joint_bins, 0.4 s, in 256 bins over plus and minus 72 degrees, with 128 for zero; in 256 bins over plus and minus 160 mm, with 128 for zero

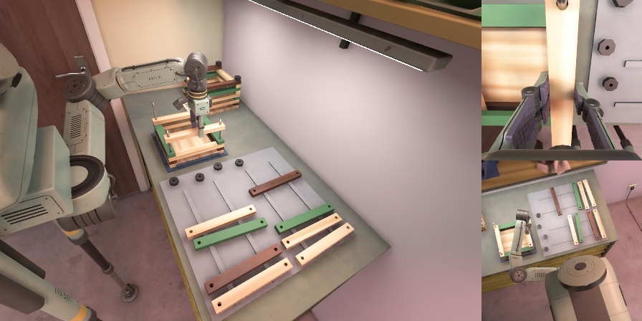R joints -86 106 69 106 -112 -105 -26, 607 216 149, 0 1 -100, -1 -100 -1, 29. Torso joints 618. Base. Camera 357 -448 674, 41 59 -69, 86 -49 10

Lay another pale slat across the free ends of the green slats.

126 122 135 136 135 134 126 42 129 128 128 128
